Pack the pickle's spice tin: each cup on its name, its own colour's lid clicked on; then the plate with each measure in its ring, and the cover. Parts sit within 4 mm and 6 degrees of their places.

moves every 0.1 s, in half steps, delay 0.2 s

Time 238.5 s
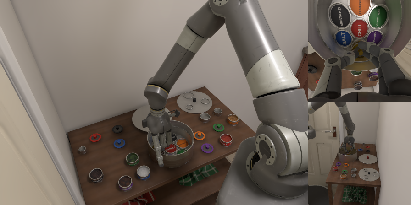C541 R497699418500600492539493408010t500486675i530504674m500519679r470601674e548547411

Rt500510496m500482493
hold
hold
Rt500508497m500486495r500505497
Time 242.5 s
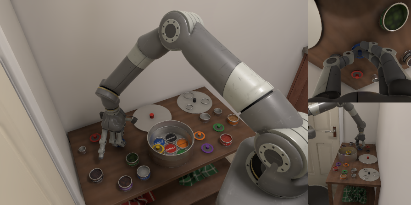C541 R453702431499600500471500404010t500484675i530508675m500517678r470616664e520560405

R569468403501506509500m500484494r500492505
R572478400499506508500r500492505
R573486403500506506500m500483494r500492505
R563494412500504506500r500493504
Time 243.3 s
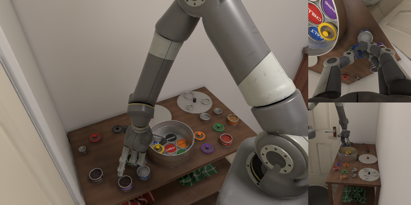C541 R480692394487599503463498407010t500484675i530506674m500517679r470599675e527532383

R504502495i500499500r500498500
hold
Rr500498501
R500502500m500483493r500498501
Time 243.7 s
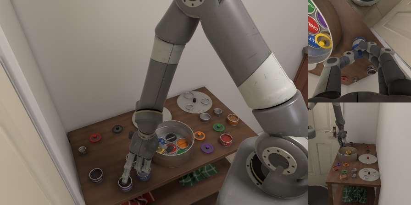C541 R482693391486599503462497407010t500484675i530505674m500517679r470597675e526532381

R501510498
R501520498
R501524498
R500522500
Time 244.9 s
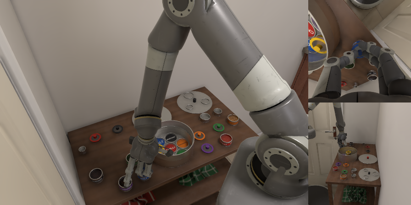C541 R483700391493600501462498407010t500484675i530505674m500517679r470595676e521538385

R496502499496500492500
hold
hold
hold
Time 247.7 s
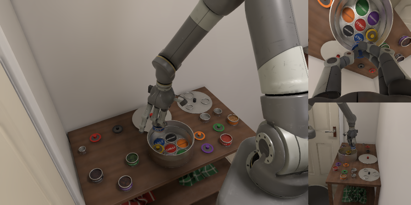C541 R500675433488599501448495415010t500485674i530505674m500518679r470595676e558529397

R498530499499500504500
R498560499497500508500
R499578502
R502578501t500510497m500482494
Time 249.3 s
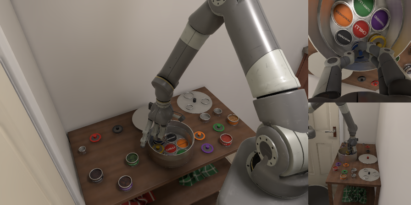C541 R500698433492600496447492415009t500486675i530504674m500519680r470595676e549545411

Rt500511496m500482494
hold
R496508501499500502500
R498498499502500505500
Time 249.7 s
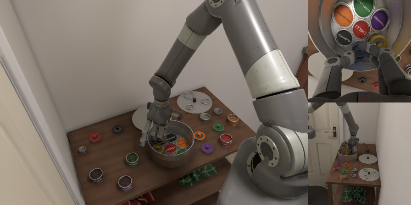C541 R500699434494600495447492416009t500486674i530504674m500519680r470595676e548546411

R501488498505498510500
R503480497507500511500
R505478498507500511500t500513495i500499500
R503486499
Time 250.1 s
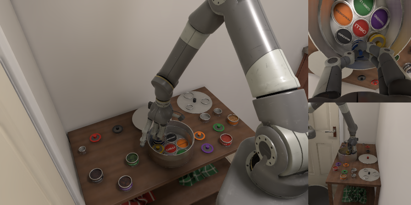C541 R500696433487599499448492415009t500486675i530504674m500519680r470595676e551542409

R500496500
hold
hold
hold
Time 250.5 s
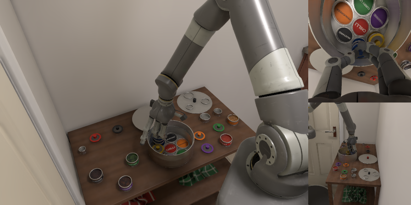C541 R500695433485599500448492415009t500486675i530503674m500519680r470595676e553541408

hold
R502504505492500506500
R504508508485498507500
R506510508489498507500
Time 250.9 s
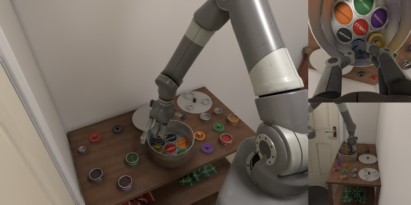C541 R500695433483598496448487415009t500487675i530503674m500519680r470595676e556542410

R501512503
R497510497
R501506498
R504504499
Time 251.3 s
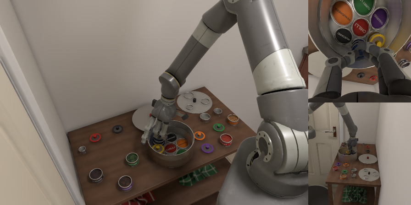C541 R500698434481598492449484415009t500487675i530503674m500519680r470595676e561547414

R503502499499500497500
R497502501496500492500
R494504504493500489500
R494508504493500489500
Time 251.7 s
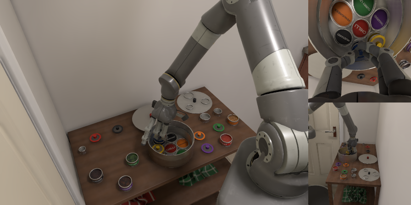C541 R500698434484598491449484416009t500487675i530503674m500519680r470595676e559547415

R494510504494500492500
R493510502496500494500
hold
Rt500510496m500479493
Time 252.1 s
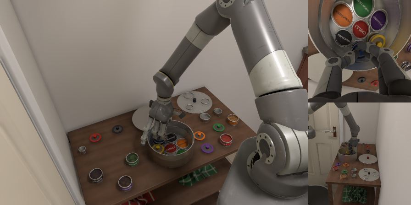C541 R500698434490599487448484416009t500488674i530503674m500521681r470595676e556549415

hold
R496508501
R498498499502500505500
R501486498507500511500
R503480497506500513500
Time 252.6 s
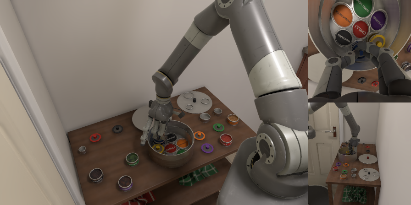C541 R500698434489599488448484416009t500487675i530503674m500520681r470595676e557549415

R505478498507500511500
R503486499
R499496497501500503500
hold
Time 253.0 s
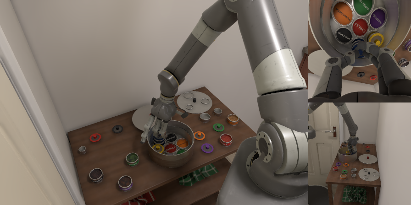C541 R500694434482598493449484415009t500487675i530503674m500519681r470595676e561544413

hold
R503500499499514502500
R501500498497528503500
R501498496499532504500
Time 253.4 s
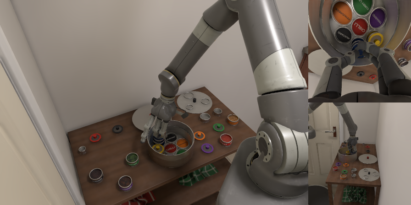C541 R500694434481598493446483418009t500487675i530503674m500519681r470595676e562544413

R501498498499534502500
R499500496500534500500
R499500497500530500500
R501500498500518500500
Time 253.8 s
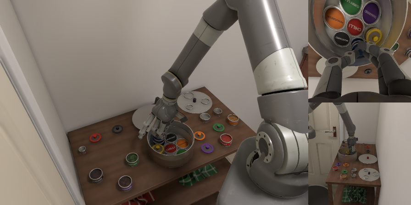C541 R500694433478597498427482435009t500487675i530503674m500519681r470595676e559542410

hold
hold
hold
hold
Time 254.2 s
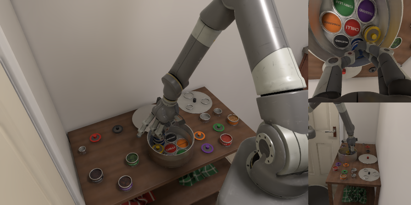C541 R500694433478597499422482441009t500487675i530503674m500519681r470595676e557541409

R500498500
R500502500
R500508500
R498512499
R500512500
R501510498
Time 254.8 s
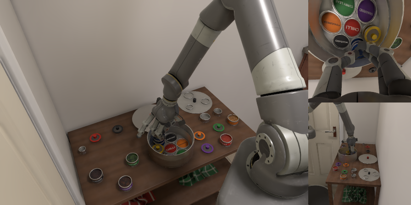C541 R500696433478597499422482441009t500487675i530503674m500519681r470595676e556542410

R503508499502500501500
R503506499
R501502498498500499500
R500502500495500496500
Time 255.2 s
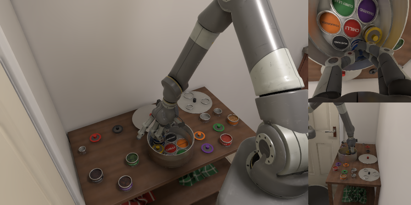C541 R500698433478597500422482440009t500487675i530503674m500519681r470595676e555543410

R499504504491500495500
R496506505490500492500
R495506507490500492500
R496506505493500495500
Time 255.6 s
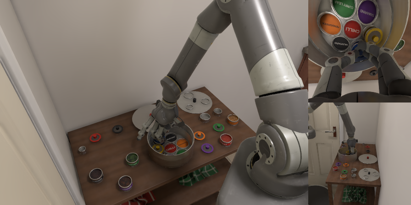C541 R500699433480598495421481441009t500487675i530503674m500519681r470595676e555545412

hold
hold
Rt500508496m500485495
R499504497501502498500t500503499m500495499
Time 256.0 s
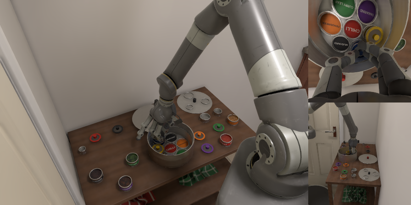C541 R500699434483598491421482442009t500487675i530503674m500520681r470595676e555547413

R496502494506502489500t500499500i500501500m500501500
R492494493509500480500t500498500i500502500m500502500
R492470493508500484500t500496500i500504500m500503499
R494440500t500496500i500505500m500504499
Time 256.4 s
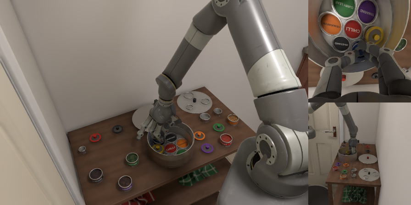C541 R499699434491599495419489442013t500485675i530504674m500522681r470595676e546545409

R487414508503496499500t500493500i500512502m500503498r500515492
R465408515502490501500t500495500i500511503m500498498r500520489
R425444531503480499500t500495501i500511503m500498499r500523486
R397490546505472498500i500507502m500498499r500515489
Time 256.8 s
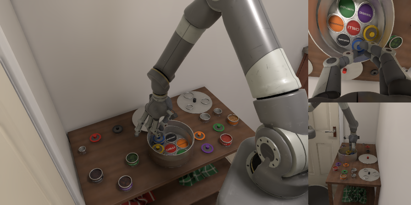C541 R496685435493600497420493440020t500481675i530512675m500524679r470602673e548535400

R386526552505470498500r500510492
R388542551504472499500
R394550547506472502500t500499500r500503497
R398554546508474503500r500501499
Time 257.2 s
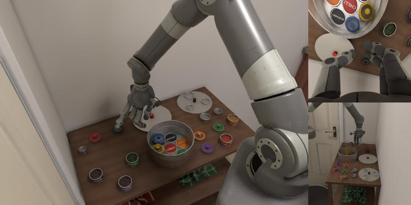C541 R472685446495600499436496424021t500477676i530520678m500522678r470623658e535548406

R409554540508476503500r500501499
R425548532506480502500r500504496
R444536525506486502500r500504497
R464526519504490501500
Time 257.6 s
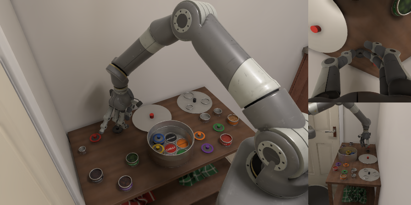C541 R452696454495600501450499413022t500477676i530521678m500522678r470622659e522567411

R481514510r500502498
R495506502
R500500500
hold
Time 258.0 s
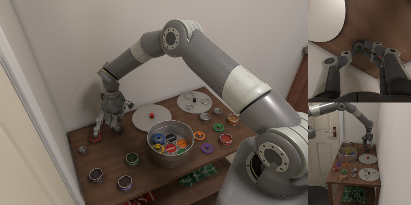C541 R447700457495600502454500411022t500477676i530521678m500522678r470625657e519574411

hold
hold
R500518500
R498536499
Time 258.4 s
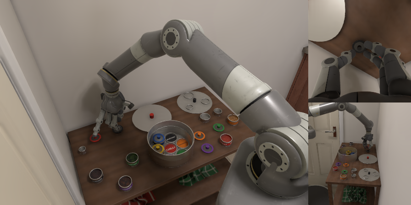C541 R447700457494600503454500411022t500477676i530521678m500522678r470625656e519573411

R498538499
R497526501t500504500i500497501m500496500
R500512500t500505500i500496501m500495500
Rt500505500i500495500m500495500
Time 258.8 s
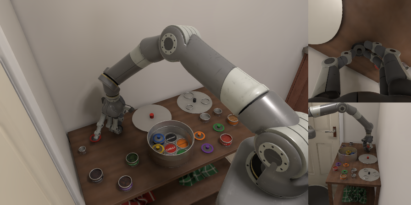C541 R446707457494600503454500411020t500477676i530520678m500521678r470625656e517579412

R501502498t500505500i500495500m500495500
Rt500503499i500497499m500497499r500498501
Rt500508496i500494497m500493497r500494505
R500498500t500513494i500490495m500489495r500493506
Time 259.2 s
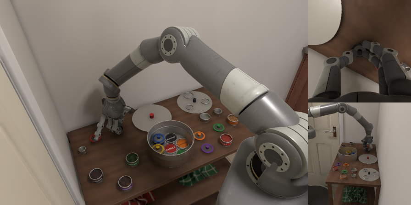C541 R446707457494600503454500411013t500481676i530516679m500517679r470624657e517579412

R499482497502498501500t500513494r500492506
R497464486501494503500t500508497i500495498m500492497r500492506
R492450452501482504500t500503499i500503502m500494498r500492506
R487446419501470504500m500493498r500492505
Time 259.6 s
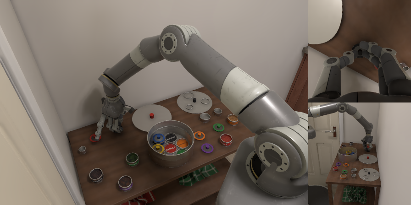C541 R446703456493600503456500410011t500484675i530507674m500518678r470615664e518575411

R480454395501462504500t500504499i500502501r500492505
R477468381500456506500t500506498i500499500m500491497r500492505
R474478376500454506500t500507497i500498499r500492505
R476484377499452508500t500509497i500497499m500489496r500492504
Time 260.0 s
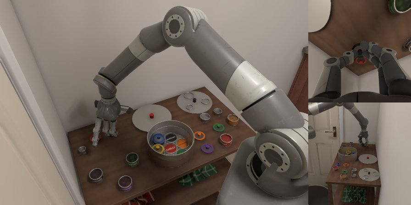C541 R442694434488599502483500402011t500483675i530510676m500518678r470606671e520560406

R476490377497452508500t500510496i500496498m500488495r500493504
R477496381495454507500t500511495i500496498m500487495r500494503
R477502392496460505500t500511496
R482506408496466505500m500486495
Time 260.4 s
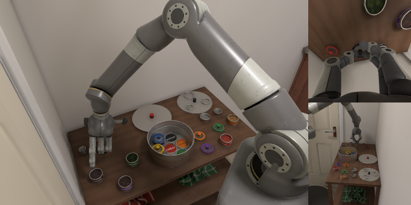C541 R437691406483598495519499402010t500484675i530506674m500518678r470597675e519555401

R486508433497476503500t500509497i500501501m500487496
R492510457497484503500t500507497i500502501m500488496r500499500
R495506477t500503499i500505502m500492497r500498500
R500502494500498500500r500499500
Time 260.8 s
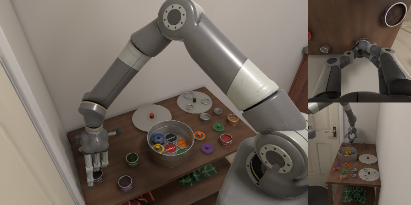C541 R433693391482598490538498408010t500484675i530506674m500518678r470595676e516556399

R500498500
Rr500501500
hold
hold
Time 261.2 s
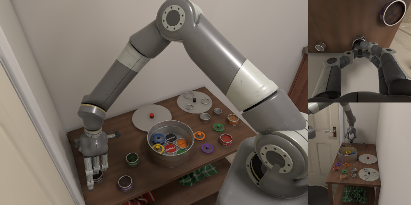C541 R433693390482598490539498408011t500484675i530510676m500518678r470594676e516556399

R502510501
R501520503
R499524502
R499522502
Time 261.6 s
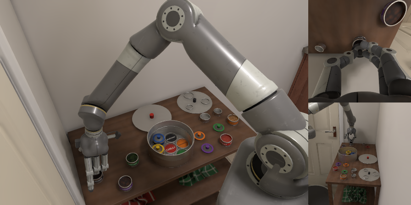C541 R433696390482598490539498408011t500484675i530510676m500518678r470594676e515557399

R502516501
R504508501
R504504501
R503502499501500496500
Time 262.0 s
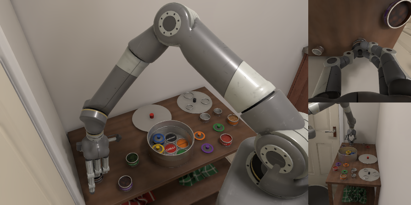C541 R434699390482598490539498408011t500484675i530510676m500518678r470594676e514559400

R501504498503500491500
R494504498505500487500
R494504498507500486500
R496504499507500486500
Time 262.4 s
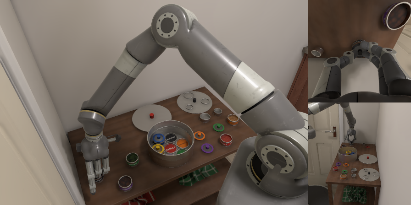C541 R434700390488599492539498408011t500484675i530510676m500518678r470594676e511560397

hold
hold
R500500500
R501500498
